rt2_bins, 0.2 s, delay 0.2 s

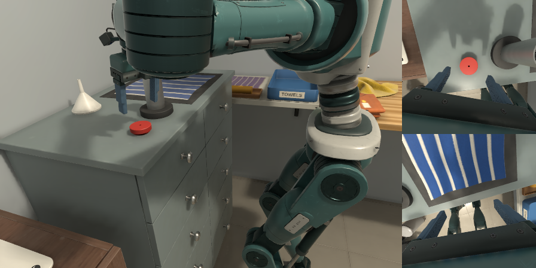R 401 -113 1088, 0 0 -100, 0 -100 0, 110. L 410 287 1036, 20 -5 -98, -28 -96 -1, 82. Base. Camera 15 760 1251, 39 -79 -47, -91 -41 -6

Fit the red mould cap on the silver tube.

0 128 128 128 128 128 128 0 128 128 127 128 128 128 64 128 128 128
